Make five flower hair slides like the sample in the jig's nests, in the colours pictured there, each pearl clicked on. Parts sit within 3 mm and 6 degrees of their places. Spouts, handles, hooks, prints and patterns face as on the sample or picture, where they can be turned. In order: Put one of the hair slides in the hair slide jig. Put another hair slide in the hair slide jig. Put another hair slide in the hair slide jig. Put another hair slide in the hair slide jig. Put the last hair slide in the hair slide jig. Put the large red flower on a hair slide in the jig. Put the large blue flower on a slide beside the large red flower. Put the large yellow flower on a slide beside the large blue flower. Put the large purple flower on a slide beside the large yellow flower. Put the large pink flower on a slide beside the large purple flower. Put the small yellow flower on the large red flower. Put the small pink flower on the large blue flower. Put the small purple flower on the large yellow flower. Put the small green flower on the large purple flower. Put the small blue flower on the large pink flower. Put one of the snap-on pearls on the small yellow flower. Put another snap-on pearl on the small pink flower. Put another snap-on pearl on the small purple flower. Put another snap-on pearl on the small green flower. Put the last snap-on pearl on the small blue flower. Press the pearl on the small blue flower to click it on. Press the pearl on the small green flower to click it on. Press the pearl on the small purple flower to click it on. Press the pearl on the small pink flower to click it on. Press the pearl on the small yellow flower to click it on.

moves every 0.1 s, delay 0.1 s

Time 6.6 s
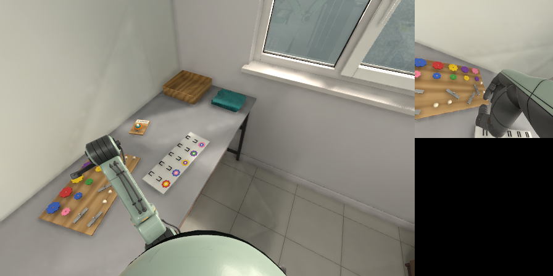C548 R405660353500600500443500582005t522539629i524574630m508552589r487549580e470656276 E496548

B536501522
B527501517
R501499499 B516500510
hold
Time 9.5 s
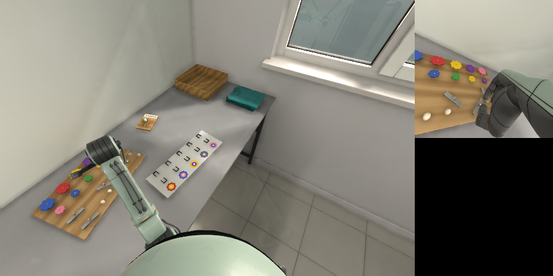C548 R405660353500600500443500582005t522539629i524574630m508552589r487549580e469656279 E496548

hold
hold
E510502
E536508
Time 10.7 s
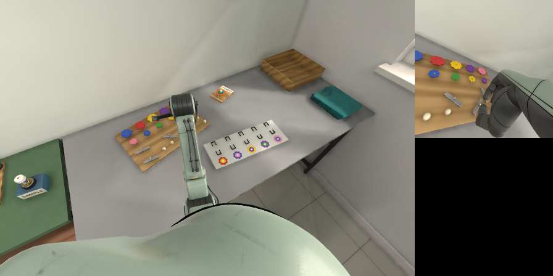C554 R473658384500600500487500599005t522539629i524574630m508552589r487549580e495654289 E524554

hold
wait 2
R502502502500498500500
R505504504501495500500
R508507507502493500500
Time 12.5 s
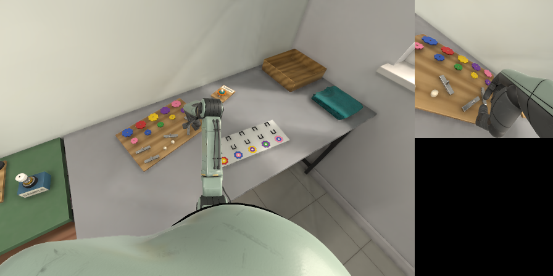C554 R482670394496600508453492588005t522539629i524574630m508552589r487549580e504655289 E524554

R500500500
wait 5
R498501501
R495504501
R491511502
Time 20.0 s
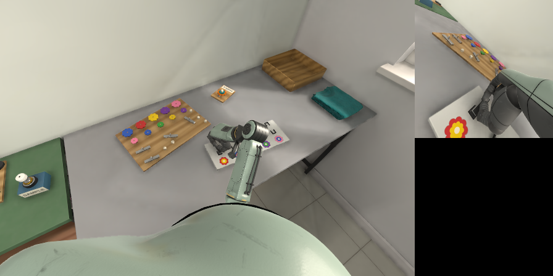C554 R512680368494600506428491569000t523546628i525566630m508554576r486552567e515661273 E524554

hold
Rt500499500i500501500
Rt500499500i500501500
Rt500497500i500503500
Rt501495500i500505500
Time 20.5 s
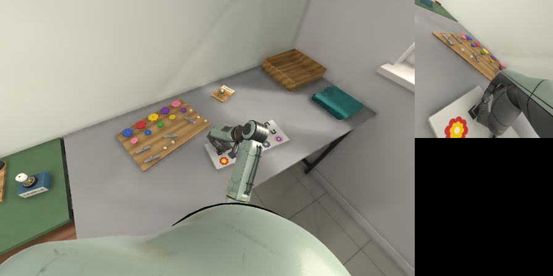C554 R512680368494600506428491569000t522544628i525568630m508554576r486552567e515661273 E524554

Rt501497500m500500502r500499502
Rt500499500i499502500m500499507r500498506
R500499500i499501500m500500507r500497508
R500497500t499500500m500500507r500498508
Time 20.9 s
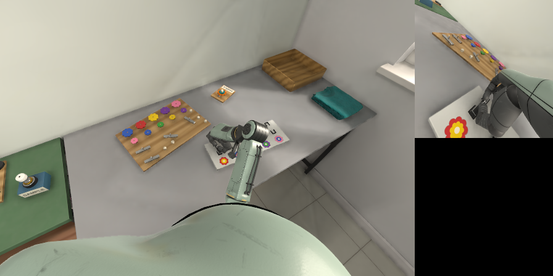C554 R512680368494600506428491569003t523541628i525572630m508553581r487550571e515661273 E524554

R500494500m500500507r500499506
R500491500m500500503
R499488500t500498500i500501500m500500503r500500502
R496486500m500500502
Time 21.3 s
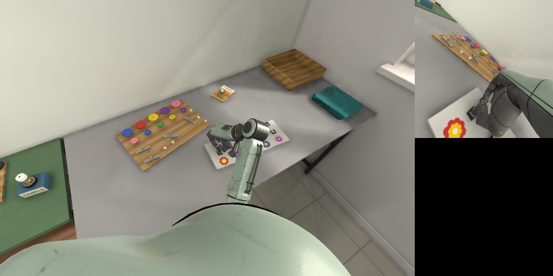C554 R512677368494600506428491569003t522540628i524573630m508553587r487548579e516660274 E524554

R491485500500501500500
R482486499500506500500
R472488498500512500500
R461490497500518500500
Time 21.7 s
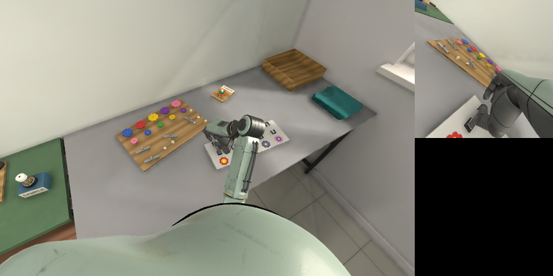C554 R506670367494600506433492574005t522539628i524574631m508553589r487548579e514660275 E524554

R454493496500521500500
R453496496500522500500
R455498496500521500500
R456500497500520500500
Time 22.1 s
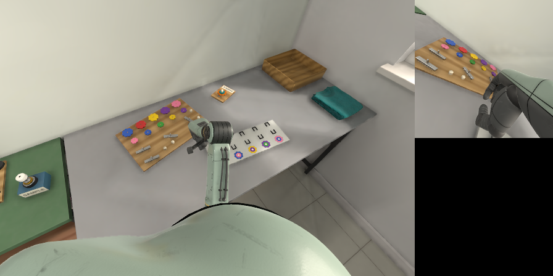C554 R487668366497600507459492591005t522539628i524574631m508553589r487548579e506663267 E524554

R457500497501520500500
R457502497501520500500
R457503497500520501500
R457503497500520501500
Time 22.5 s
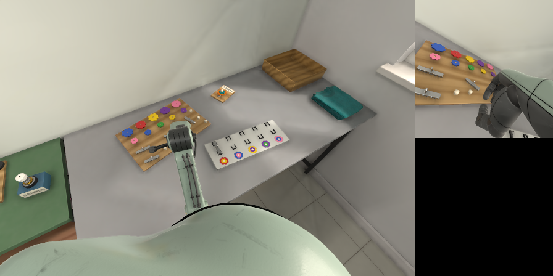C554 R468668365500600508489492599005t522539628i524574631m508553589r487548579e499663264 E524554

R456503497500521500500
R454504497500522500500
R453505497500522500500
R454506497500521500500
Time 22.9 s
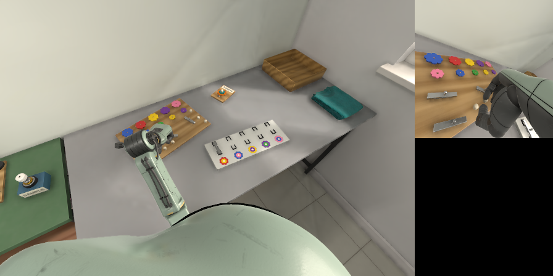C554 R448670363502600508521492597005t522539628i524574631m508553589r487548579e489661268 E524554

R459506498500519500500
R466506498500516500500
R475505498500512500500
R482504499500509501500
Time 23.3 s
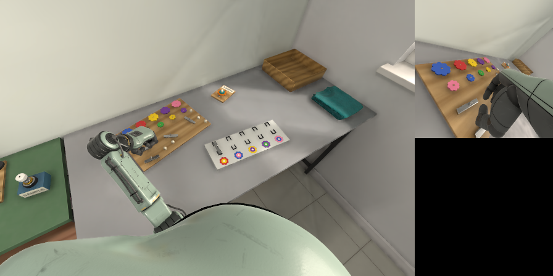C554 R431673362505600508547491588005t522539628i524574631m508553589r487548579e475656274 E524554

R489503499500506501500
R494503500500503500500
R497502500
hold
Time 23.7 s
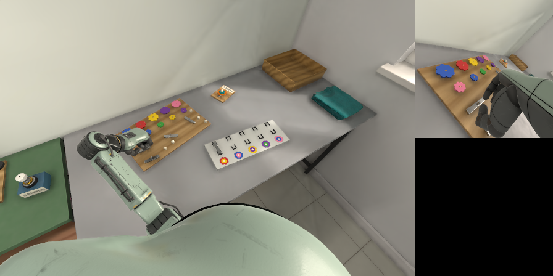C554 R427674362505600507554491584005t522539628i524574631m508553589r487548579e469653276 E524554

hold
R500500500
hold
hold
R500500500500501500500
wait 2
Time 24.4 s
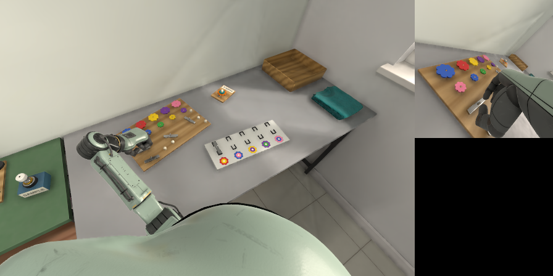C554 R427674362505600507554491584005t522539628i524574631m508553589r487548579e469653276 E524554

R501503502
R501506504
R501508504
R500508504500499501500
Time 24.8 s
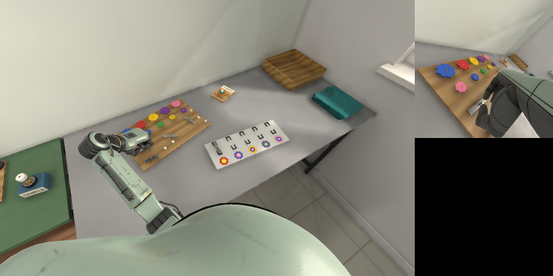C554 R427676363505600507554491584005t522539628i524574631m508553589r487548579e469653276 E524554

R501508502
R501507500500500500500
R500505500
hold
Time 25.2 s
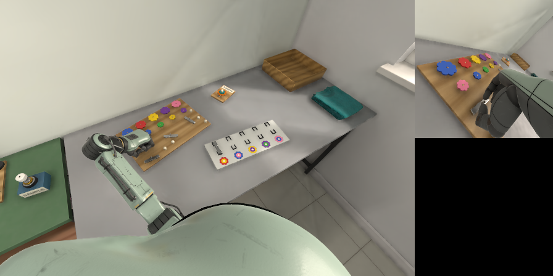C554 R427679364504600507554492584005t522539628i524574631m508553589r487548579e470654276 E524554

R500501500
hold
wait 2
Rt500504500i500497500
Rt500505500i500495500
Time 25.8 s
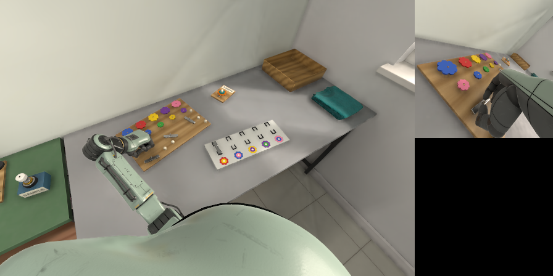C554 R427680364504600507554492584005t522539628i524574631m508553589r487548579e470654276 E524554

hold
Rt500503500i501495500
Ri501495500
Rt500502500i501495500
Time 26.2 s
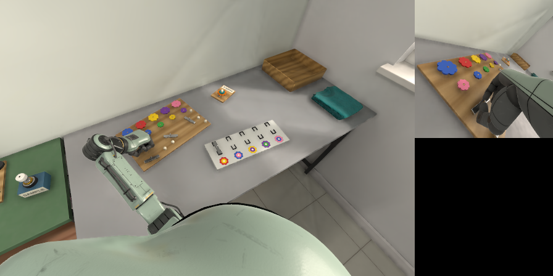C554 R427680364504600507554492584000t522544628i524569631m508553589r487548579e470654276 E524554

Rt500499500i500499500
Rt500501499i500498498m500500499r500500499
Rt501505498i501496497m500500496r500500497
Rt501507497i501494497r500500496
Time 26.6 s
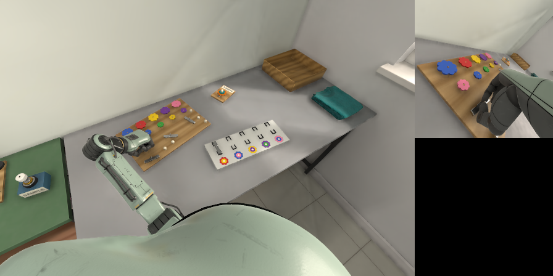C554 R427680364504600507554492584000t522543628i525566631m508553589r487548579e470654276 E524554

R500497500i501495497m500500496
R500493500t501506497i501494497m500500496r500500497
R502489500m500500496r500500497
R505487501m500500496r500500497
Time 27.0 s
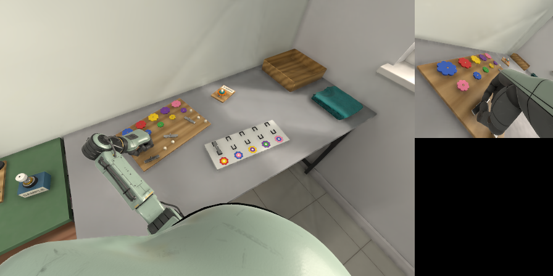C554 R427679364504600507554492584000t522545628i525565630m508553584r487548575e470654276 E524554

R512486501500498500500m500500496r500501497
R521486502500493500500r500501497
R530488503500488500500m500500497r500501497
R538491504500485500500
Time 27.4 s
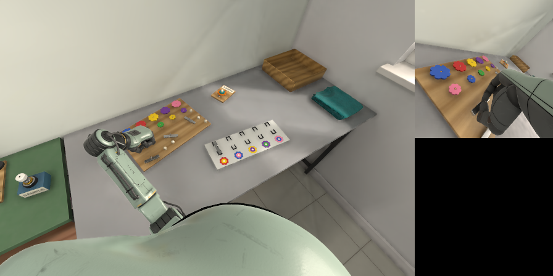C554 R432673364504600507550492586000t522545628i526565630m508553579r487549571e473655276 E524554

R541493504500483500500m500501498r500501498
R542495505500482500500
R542496505500483500500
R543497504500483500500m500500499r500502499
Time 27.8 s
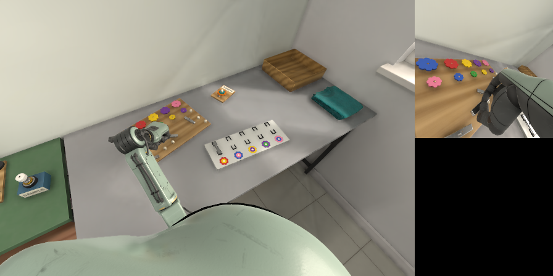C554 R449669366502600508526492596000t522545628i526565630m508554576r487550568e486660271 E524554

R543498504500483500500
R543499505500483500500
R542500505501483500500
R542501505501483500500
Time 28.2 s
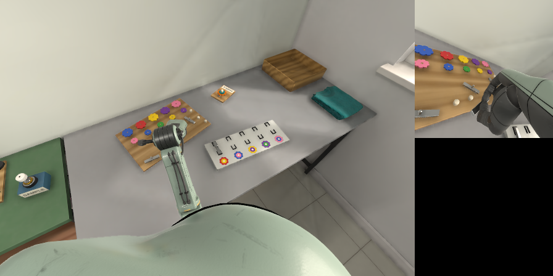C554 R468668368500600508500492600000t522545628i526565630m508554576r486552567e496662267 E524554

R543501504500483499500
R543501505500483499500
R542502505500483500500
R542502505500483500500
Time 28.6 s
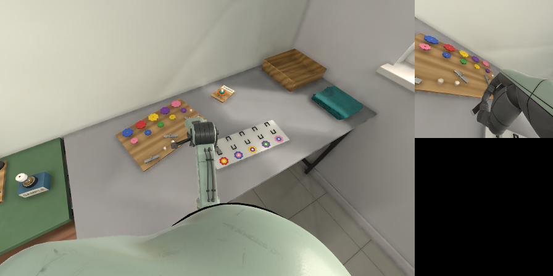C554 R487669370498600508474492596000t522545628i526565630m508554576r486552567e504663267 E524554

R542503505500483500500
R542503505500483500500
R543504505500482500500
R543504505500482499500
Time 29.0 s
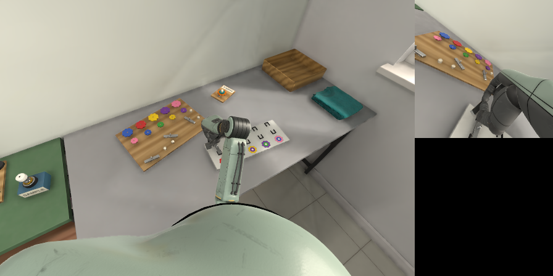C554 R505670372495600507450491586000t522545628i526565630m508554576r486552567e512661273 E524554

R539504505499484499500
R533504504499487500500
R526504503500489500500
R520504502500492499500
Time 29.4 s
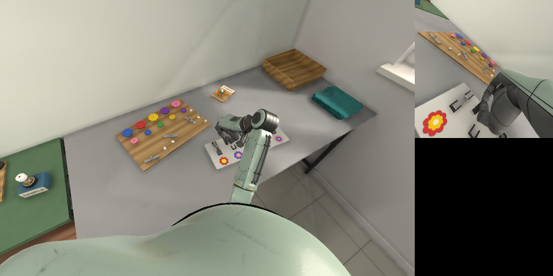C554 R522672374494600506430492571000t522545628i526565630m508554576r486552567e521656282 E524554

R513503501500495499500
R508502501500497500500
R504503500500498500500
hold
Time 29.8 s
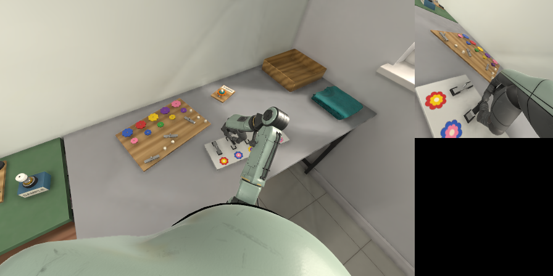C554 R529673375493600505424492564000t522545628i526565630m508554576r486552567e525654285 E524554

R500501500
hold
hold
R500500500500499500500
hold
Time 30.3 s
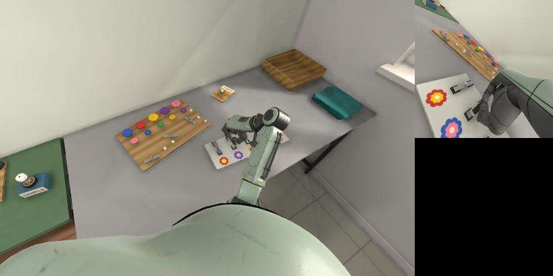C554 R529674375494600505423492564000t522545628i526565630m508554576r486552567e525654285 E524554

hold
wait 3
R500504500502502501500
R501507500504503502500
R501508499504503502500
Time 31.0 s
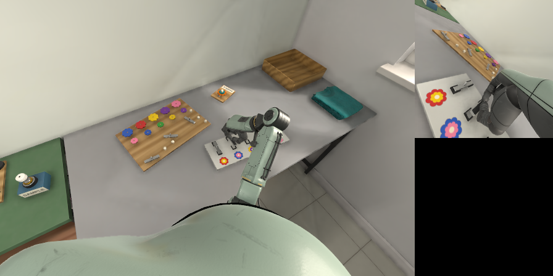C554 R529675375493600507424490564000t522545628i526565630m508554576r486552567e525654285 E524554

R500506499504502501500
R500504499502501501500
R500503500
R501502499
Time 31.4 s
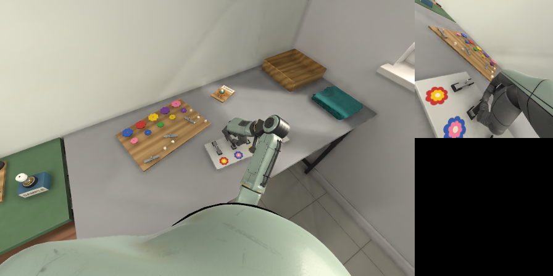C554 R529677375491599512426486566000t522545628i526565630m508554576r486552567e524656281 E524554

R501502498
R500503499498500499500
R500503500496500498500
R500504500496500498500
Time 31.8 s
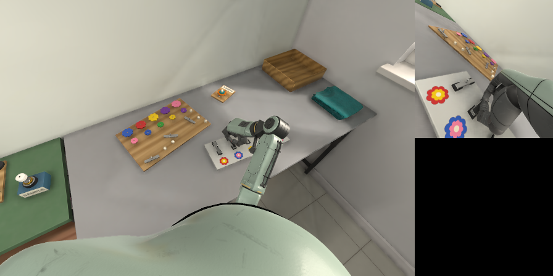C554 R529678375491599511426487566000t522546627i525565630m508554576r486552567e524656281 E524554

R500504500496500498500
R500503500
hold
hold
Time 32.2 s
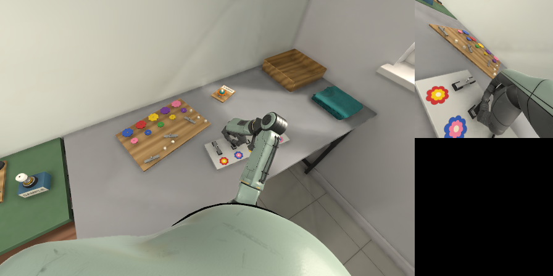C554 R529679375494600506426492566000t522546627i525565630m508554576r486552567e524655283 E524554

R500496499
R500490499
R501488500t502505498i500495498
R501490500t502503499i500497499
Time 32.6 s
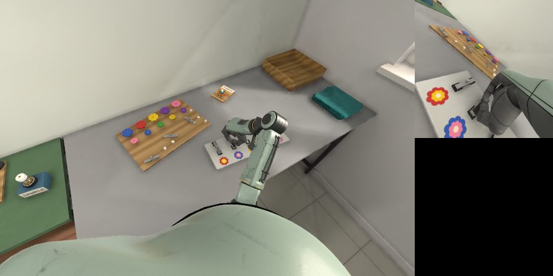C554 R529677375494600505426492566000t522546627i525565630m508554576r486552567e524655283 E524554

R500494500t501502499i500498499m500500501r500499501
R499496500m500500502r500499502
hold
R500499500
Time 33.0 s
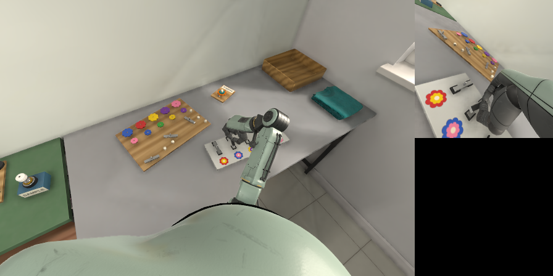C554 R529674375494600506426492566000t523545628i525566631m508554576r487551568e525655285 E524554

Ri500497499
Rt500503499
hold
Ri501496498r500500499
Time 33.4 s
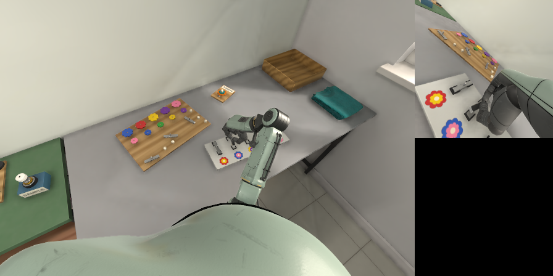C554 R529674375494600505426492566000t523545628i525566631m508554577r487551569e525655285 E524554

Rt501504499m500500499
Ri501495498
Rr500501499
Rt500504498
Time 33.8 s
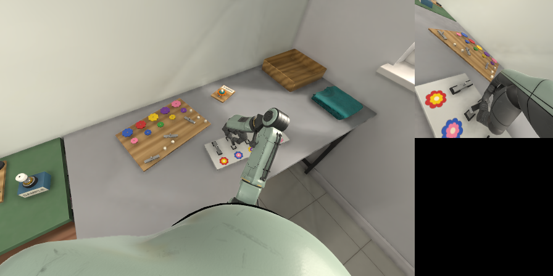C554 R529674375494600506426492566000t523545628i525565631m508554577r487551568e525655285 E524554

Rt500505498m500500499
Ri501495497
hold
hold
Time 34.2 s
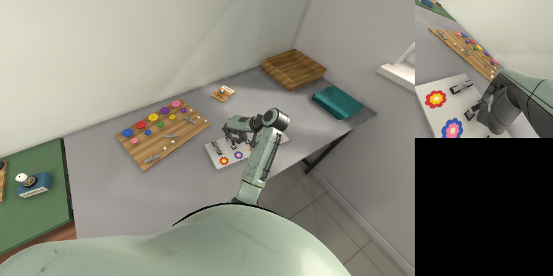C554 R529674375494600506426492566000t523545628i525565631m508554576r487552568e525655285 E524554

R500501500501498500500
R500502500502495501500t501505497
R499503500502491501500t501506497
R499504500502490501500i501494497
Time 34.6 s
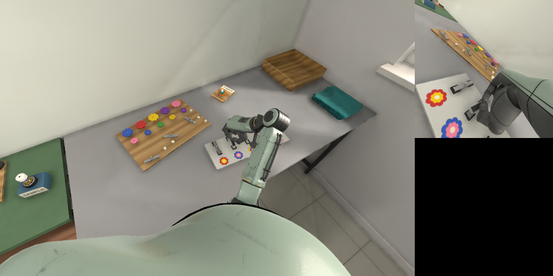C554 R529674375493600507423490564000t523545628i525565631m508554576r487552568e525654285 E524554

R499504501503490501500
R499504501503490501500
R499503500502492501500
R500503500501495500500
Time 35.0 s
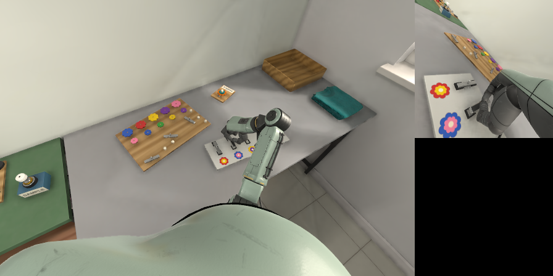C554 R529676375491599509416487552000t523545628i525565631m508554576r487552568e527653287 E524554

R500503500
R500503500500499500500
R500502499t501507497i501493496
R501501498
